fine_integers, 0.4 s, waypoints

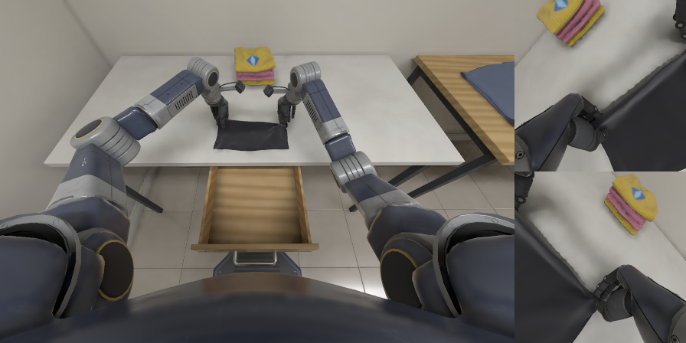R 639 -110 824, -24 -5 -97, 95 20 -24, 2, tips 15 42 122, 21 58 126, 4 61 125, -14 58 123, -30 60 112. L 621 137 826, -34 3 -94, -94 6 34, 2, tips 15 -38 123, 22 -55 126, 4 -57 127, -14 -59 123, -28 -88 110. Base. Head 0 60. Camera 101 0 1346, 50 0 -87, 0 -100 0
63866,-11036,82416,-18728,-23090,2820,221,1545,4225,12200,2116,5813,12565,366,6078,12484,-1368,5809,12309,-3045,6049,11165,62120,13703,82571,19676,-21054,-3805,243,1533,-3842,12306,2157,-5497,12630,372,-5673,12666,-1377,-5947,12309,-2831,-8753,10956,0,0,0,-15,10483

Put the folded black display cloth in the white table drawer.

63990,-11041,82596,-18718,-23096,2798,6295,1500,691,12398,2073,8517,12549,391,8584,12490,-1224,8650,12122,-2724,8814,10904,62341,13733,82652,19661,-21068,-3780,6393,1518,-789,12468,2082,-8617,12535,358,-8570,12534,-1242,-8650,12125,-2799,-8889,10864,-10,3,-1,-3,10463
